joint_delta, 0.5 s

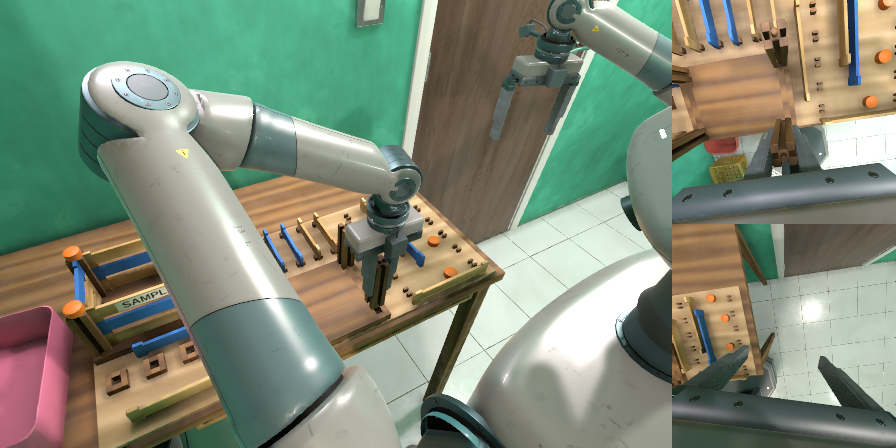R joints 106 72 -81 102 -80 112 -126, 506 -500 264, 0 0 -100, -37 -93 0, 128. L joints 116 10 -110 123 104 -64 100, 412 -22 117, 0 1 -100, -9 -100 -1, 30. Torso joints 628. Camera 61 303 713, 62 -40 -68, -54 -84 1

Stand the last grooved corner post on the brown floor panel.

L490484496497486509516471
